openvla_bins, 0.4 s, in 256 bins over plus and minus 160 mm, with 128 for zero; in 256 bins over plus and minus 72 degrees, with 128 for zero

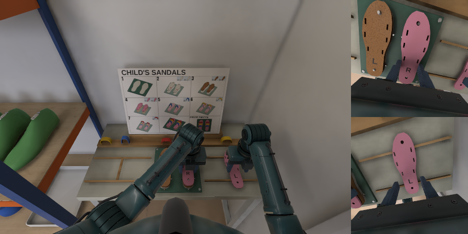R 238 199 629, 1 71 70, 100 0 -1, 56. L 48 204 637, 0 71 70, 100 -2 2, 43. Base. Head 0 43. Camera 625, 0 -73 -68

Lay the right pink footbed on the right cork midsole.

128 128 128 128 128 128 129 128 130 130 128 128 128 85 128 128 128 128 128
